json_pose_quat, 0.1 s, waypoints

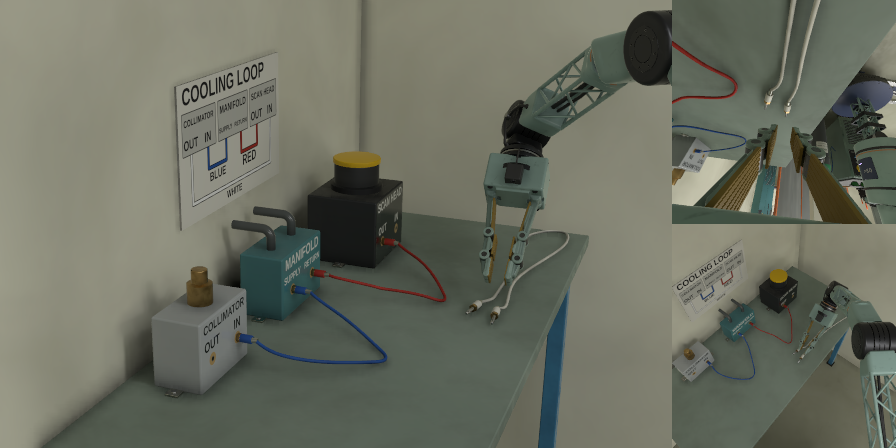R 716 -521 92, -2 73 -68, -100 -4 0, 28. Base. Camera 358 1280 787, 34 -88 -32, -93 -36 1
{"arm": {"position": [0.716, -0.521, 0.092], "rotation": [0.277, -0.660, 0.637, 0.286], "gripper": 0.028}, "base": [0.000, 0.000, 0.000]}

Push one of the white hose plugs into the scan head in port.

{"arm": {"position": [0.715, -0.521, 0.086], "rotation": [0.274, -0.659, 0.639, 0.286]}}
